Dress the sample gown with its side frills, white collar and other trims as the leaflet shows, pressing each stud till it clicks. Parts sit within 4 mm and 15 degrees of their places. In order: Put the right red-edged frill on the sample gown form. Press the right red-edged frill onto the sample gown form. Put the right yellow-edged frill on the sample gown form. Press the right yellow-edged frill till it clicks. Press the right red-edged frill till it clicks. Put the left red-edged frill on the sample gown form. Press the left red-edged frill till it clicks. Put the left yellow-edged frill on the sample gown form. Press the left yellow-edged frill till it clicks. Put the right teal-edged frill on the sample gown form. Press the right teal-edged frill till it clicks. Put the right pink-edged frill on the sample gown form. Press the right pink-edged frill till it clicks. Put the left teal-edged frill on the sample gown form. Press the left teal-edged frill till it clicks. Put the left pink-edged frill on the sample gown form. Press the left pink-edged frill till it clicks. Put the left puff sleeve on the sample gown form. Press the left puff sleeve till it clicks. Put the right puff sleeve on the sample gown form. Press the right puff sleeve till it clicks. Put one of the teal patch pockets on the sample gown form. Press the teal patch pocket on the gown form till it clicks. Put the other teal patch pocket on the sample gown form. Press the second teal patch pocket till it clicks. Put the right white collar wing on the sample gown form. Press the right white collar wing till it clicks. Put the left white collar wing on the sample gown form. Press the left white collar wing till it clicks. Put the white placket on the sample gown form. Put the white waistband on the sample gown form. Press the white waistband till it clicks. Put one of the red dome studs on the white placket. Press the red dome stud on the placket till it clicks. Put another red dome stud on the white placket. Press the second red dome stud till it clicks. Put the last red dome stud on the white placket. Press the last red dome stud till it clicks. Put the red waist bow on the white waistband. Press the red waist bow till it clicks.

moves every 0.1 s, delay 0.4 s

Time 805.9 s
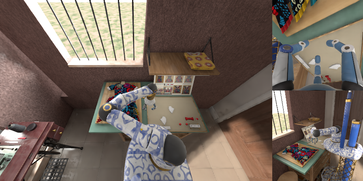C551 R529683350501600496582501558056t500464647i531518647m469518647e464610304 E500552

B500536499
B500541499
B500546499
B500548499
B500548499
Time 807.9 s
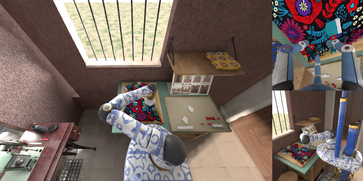C551 R529683350502600496582501558056t500464647i531518647m469518647e464610304 E500552

R555496484500491500500e530500538
R556500484500491500500e537502540
R556503484500491500500e543504540
R557505484501490500500e547506539
R556507484501490500500e549507535
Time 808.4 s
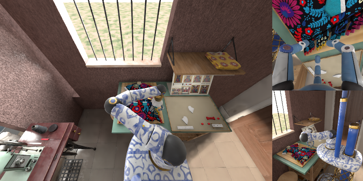C551 R546681346500600497576502565056t500464647i531518647m469518647e471609315 E500552

R557511483501490500500e555511533
R556512484501491500500e557511528
R555515484501491500500
R553518484501491500500e558515517
R549518486501492500500e554518511
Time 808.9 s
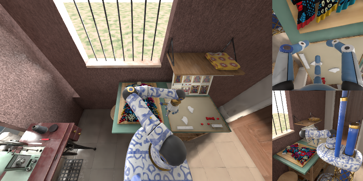C551 R575683337500600498564501577056t500464647i531518647m469518647e494611336 E500552

R544518487501494499500
R532514491501496499500
R520509494501497499500
R509504498500498499500
hold
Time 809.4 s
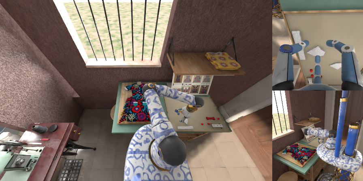C551 R601690329499600499552501586056t500464647i531518647m469518647e525618347 E500552

hold
hold
hold
R500504503500499500500
R501508506501498500500
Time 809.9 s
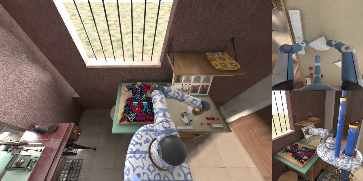C551 R613696326499600500546501589056t500464647i531518647m469518647e536621347 E500552

R501510505501498499500
R501510502
R499509500e500509499
R500508500
R500504500500500500500
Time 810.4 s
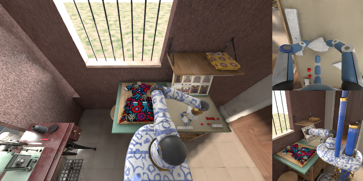C551 R613698327500600500545500589056t500464647i531518647m469518647e536622347 E500552

hold
hold
Rt500506500i496498500m504498500
hold
hold
Rt500506499i496497500m504497500
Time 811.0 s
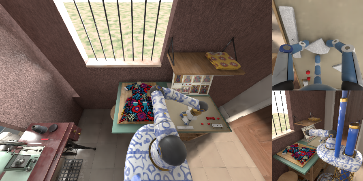C551 R613700328500600500544499590056t500464647i531518646m469518646e536623347 E500552

Ri496497500
Rm504498500
Rt500502499i497499499m502499499
Rt500503499i496499499m504499499
R500501500
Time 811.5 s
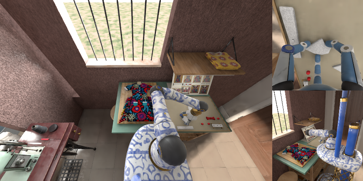C551 R613700328500600500544500590048t500469647i529517646m473516646e536623347 E500552

R500496500
R500491500
R500487500
R500490500
R500495500
hold
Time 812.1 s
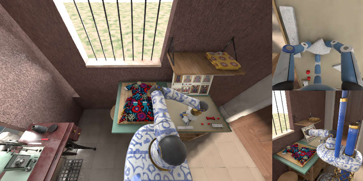C551 R613699327500600500544499590045t500471646i528516646m473516646e535623347 E500552

hold
hold
R495499505
R488499512
R477498524e471497498
R468497533500501500500e462497495
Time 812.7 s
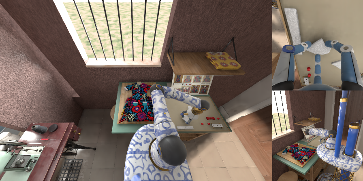C551 R613696327500600500544499590045t500471646i528516646m473516646e535620347 E500552

R460495540e456495493
R457496543500501500500e455494490
R455496546e457493488
R456495546501501500500e463491487
R456496545501501501500e470495488
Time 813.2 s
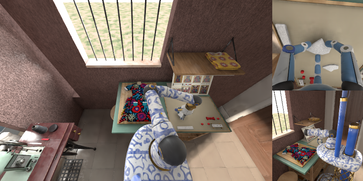C551 R603695339501600500545499589045t500471646i528516646m473516646e525620346 E500552

R456495545501501501500
R456496545501501500500
R456495545501501500500e481496490
R456495545e484498491
R456495545501501501500e490499494
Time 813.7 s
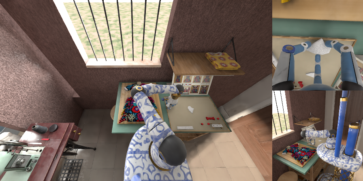C551 R579693363501600500547499588045t500471646i528516646m473516646e503616340 E500552

R456495545e493499496
R456496545501501500500e497500498
R456496545501501500500e501500501
R456496545
R456496546501501501500
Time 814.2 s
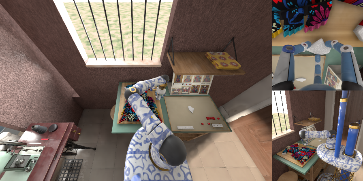C551 R556690386501600501548499588045t500471646i528516646m473516646e494614335 E500552

R457495546
R460496543502501501500e525507512
R464496539502501501500e531509514
R474498527e530504513
R484499518t500501500i495499499e525503509
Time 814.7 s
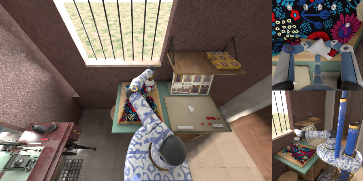C551 R533687410501600500550499587045t500471646i528516646m473516646e496614337 E500552

R493498509
hold
R501500501i496499499
hold
Ri497498499
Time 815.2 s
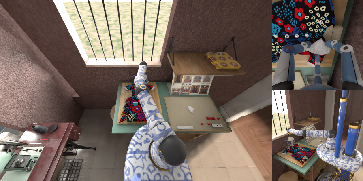C551 R518686425502600501551498586045t500471647i527516646m473516646e511617343 E500552

hold
hold
R502503501
R503506501499499500500
R503507501
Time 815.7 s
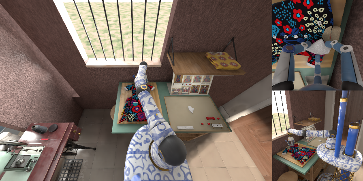C551 R518686426501600502551498586045t500471647i527516646m473516646e512617343 E500552

R501506501499499500500
hold
R500501500
R500500500500500501500
hold
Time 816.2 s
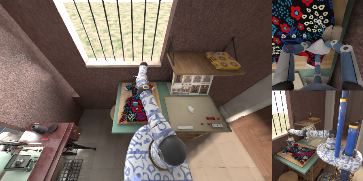C551 R519689426501600501550499587045t500471647i527516646m473516646e514619344 E500552

hold
R500501499i497499499m503499499
R499502499t500501500i499500500m501500500
Rt500499500i501500500m499500500
R500499500t500498500i501501500m499501500
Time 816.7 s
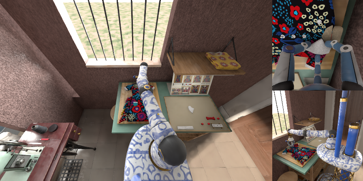C551 R519689426500600500550499587045t500471647i527516646m473516646e517619345 E500552

R500494500t500497500i502501500m498501500
R501489499t500497500i502501500m498502500
R506490494t500496500i502501500m498501500
R511493488i501500500
R513495485
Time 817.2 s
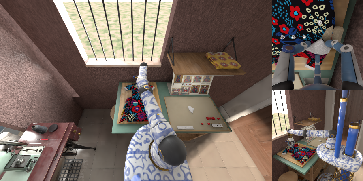C551 R519690426500600500550500587048t500469647i529517646m472516646e516619345 E500552

R511497487
R508501492
R503503497
R501505499
R501506500
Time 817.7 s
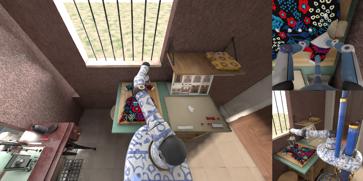C551 R523686421500600501550499587054t500465647i530517646m470517647e507616342 E500552

R501507500
R500508500
R500511499
R500515499
R500515499
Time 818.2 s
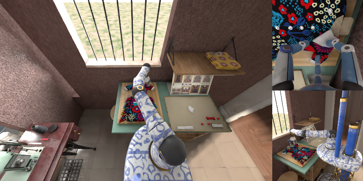C551 R524687420500600501550499587054t500465647i530517646m470517647e505616341 E500552

Ri501501504
Ri502502505
Ri503502506
R502510497t500499500i505503506m499501500
R501504498498500499500i506503506e500508500
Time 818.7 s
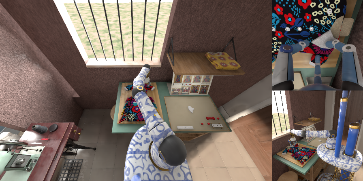C551 R524690421499600503550498587053t500465647i529516643m470517647e505617342 E500552

R500498500e501503499
R500495499i506504505
R503492495497499499500
R509492485498497499500i504503501
R515493474498495499500i498499498
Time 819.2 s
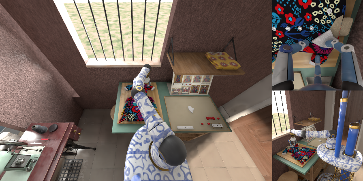C551 R524689421499600504550497587054t500464647i529516646m469518647e504617341 E500552

R523497461499492499500i497498497e471495485
R529500451499490499500i497498497e469496482
R532501445499489499500e472497483
R533502444499489499500e480495486
R534502445499489499500e484496488
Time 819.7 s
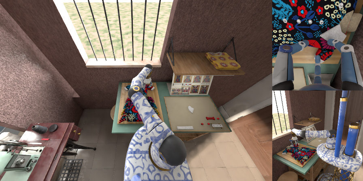C551 R529686413500600501545499589058t500464647i534519649m469518647e499615338 E500552

R535503444498489499500e491497493
R537503447498489499500e496499497
R539503450498489500500e503500503
R544503453499488500500e512502509
R547504456499488500500e521503515
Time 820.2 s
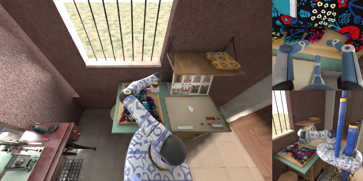C551 R545687385500600502526498596056t500464647i531518647m469518647e486612330 E500552

R550504458499488499500e527505518
R551503460499487499500e532505520
R553504464499487500500e541507522
R555504470499488500500
R559505475499488499500
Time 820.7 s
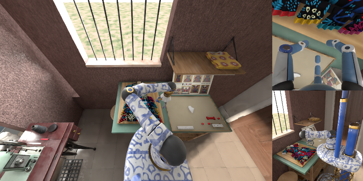C551 R567688360499600501506499600056t500464647i531518647m469518647e490612333 E500552

R559505481500488499500e556512516
R560505490500489500500e558514512
R560505500500489500500e559512508
R558505513500490499500e555507504
R555504522501490499500e552506500
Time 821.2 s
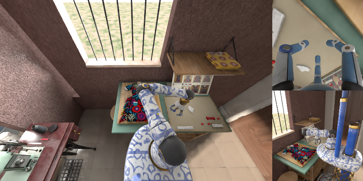C551 R596691344500600500483500599056t500464647i531518647m469518647e513614344 E500552

R552503527501491499500e550506496
R547503526501492499500e546505493
R534503520501495499500e534502494
R521502513502497499500e520502495
R510500508
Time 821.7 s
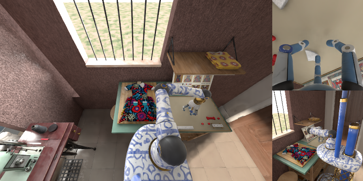C551 R626693348499600499464500593056t500464647i531518647m469518647e543618347 E500552

hold
hold
hold
hold
R497504499500499499500
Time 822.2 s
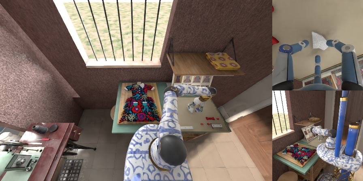C551 R639696355499600500458500591056t500464647i531518647m469518647e559622345 E500552

R494509497501499498500e488509502
R495511497e492508502
R498510498500500499500e497506501
R500509500e499506499
R499508500
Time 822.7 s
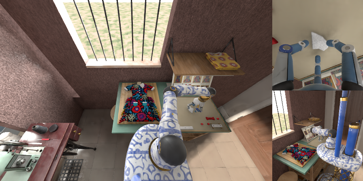C551 R639696355500600500457500590056t500464647i531518647m469518647e559622345 E500552

R499505500
hold
hold
Rt500505500i497498501m504497500
hold
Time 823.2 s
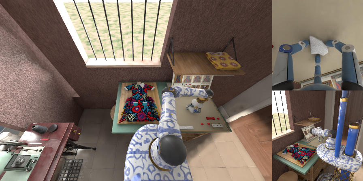C551 R637700355502600501457500590056t500464647i531518646m469518647e556625345 E500552

Rt500505500m504497500
Rt500505500i496498500m504497500
Ri496497500
hold
Rt500501500i500499500m501500500
Rt500504499i496498499m504498499
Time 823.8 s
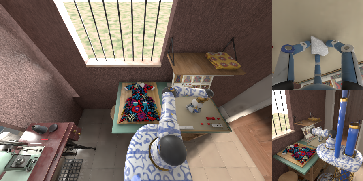C551 R637700355501600501457500590049t500469647i530517646m473516647e557625345 E500552

R501501500
R501496500
R500491500
R500487500
R500490500
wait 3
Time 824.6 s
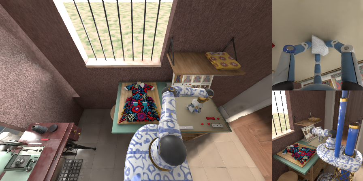C551 R637698355502600501457500590044t500472647i529517646m475514647e556624345 E500552

R493498501
R483496503
R466494506e467496506
R453492507501500500500e451498505
R443490509e443494503
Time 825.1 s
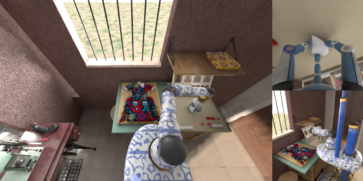C551 R637696355502600501457500590044t500472647i529517646m475514647e556622345 E500552

R438488511501499500500e438492498
R435491513e438491494
R435492516500499500500e440492489
R436497518500500500500e443497485
R436497521501500500500e445496481
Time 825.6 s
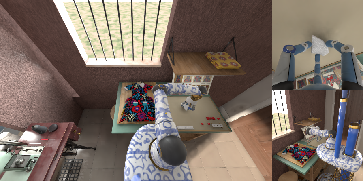C551 R619692358503600503457499590044t500472647i529517646m475514647e537619348 E500552

R438499524501499501500e452494480
R440497527501498501500e459493480
R442497531500498501500m504499499e468495482
R444496534500498501500e474496484
R446497537500498502500e480498486
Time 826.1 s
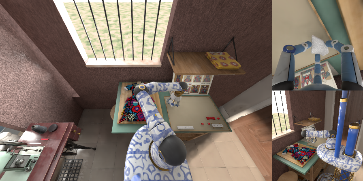C551 R585689367504600505456497590044t500472647i529517646m475514647e506616341 E500552

R446498538501498502500e485498490
R447497538501497502500e490497493
R447497539e495500496
R448498542501498502500e501501501
R450499542501498502500e506503504
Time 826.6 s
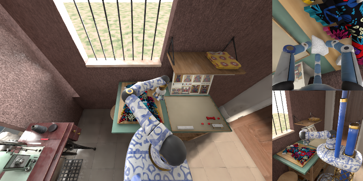C551 R555687383502600505453497588044t500472647i529517646m475514647e489614332 E500552

R451499544501498502500e513503509
R451499544501498502500e519503512
R455499542501498502500e527504516
R460499537502498502500e532505520
R471499527e529503516
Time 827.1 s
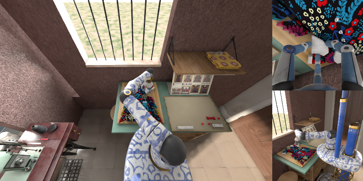C551 R528686404500600505450496587044t500472647i529517646m475514647e487614331 E500552

R482500517
R492499509501499502500
hold
R501500502
hold
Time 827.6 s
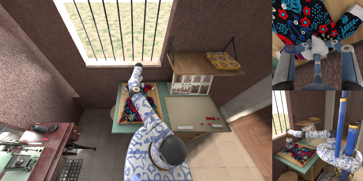C551 R506686424499600505448495585044t500472647i529517646m475514647e501617339 E500552

hold
hold
hold
R500503500501500499500
R499507500
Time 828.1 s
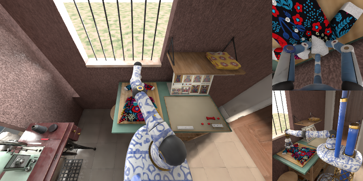C551 R503686426498600506447494585044t500472647i529517646m475514647e506617341 E500552

R499508500
R500506500
R501503500
hold
hold
